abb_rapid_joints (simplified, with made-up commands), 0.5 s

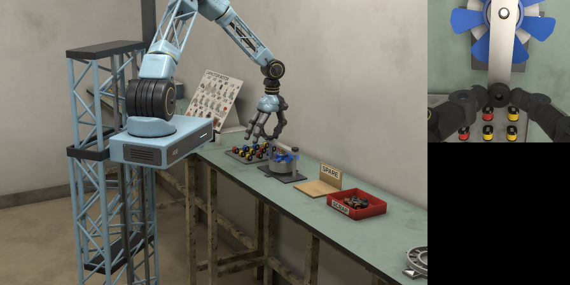R joints -100 44 -39 107 40 44 167, 266 609 147, 0 0 -100, -61 -79 0, 22, tips 0 -23 176, 30 95 176, 0 21 179, -30 97 176. Torso joints 562. Base. Camera 969 -1486 793, -40 87 -30, 91 42 -1
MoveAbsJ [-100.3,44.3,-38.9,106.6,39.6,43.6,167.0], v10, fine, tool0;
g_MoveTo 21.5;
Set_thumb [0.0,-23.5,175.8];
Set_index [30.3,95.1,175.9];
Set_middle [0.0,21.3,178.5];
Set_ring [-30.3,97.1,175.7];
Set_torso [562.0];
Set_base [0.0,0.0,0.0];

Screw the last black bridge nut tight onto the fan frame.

MoveAbsJ [-99.3,43.7,-37.3,106.8,38.0,42.5,161.3], v20, fine, tool0;
g_MoveTo 23.8;
Set_thumb [0.0,-24.5,175.8];
Set_index [30.3,94.7,176.1];
Set_middle [0.0,22.4,178.6];
Set_ring [-30.3,96.8,175.9];
Set_base [0.0,0.1,0.0];
